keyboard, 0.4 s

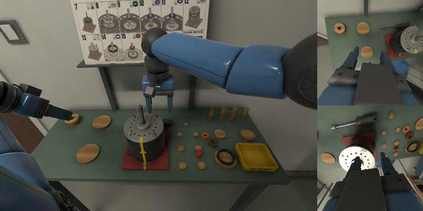R -13 342 399, 0 100 0, 100 0 -4, 59. L -322 289 333, 20 82 54, 94 0 -34, 66. Base. Camera 1314, -3 64 77, 100 5 0

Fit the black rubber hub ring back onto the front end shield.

R> d75 f13 s31 q20 z19
